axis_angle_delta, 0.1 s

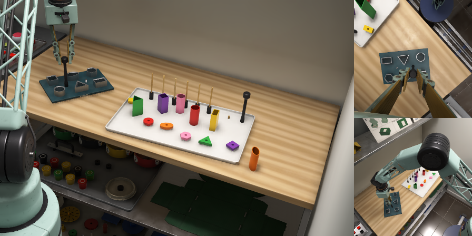R 790 343 998, 0 0 -100, -63 77 0, 26. Base. Camera -691 -732 1987, 76 29 -57, 40 -91 7

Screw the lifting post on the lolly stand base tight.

position: -0.1 0.0 -0.2; rotation: -0.05 0.07 -1.00 1.7; gripper: 0.0
base: 0.0 0.0 0.0
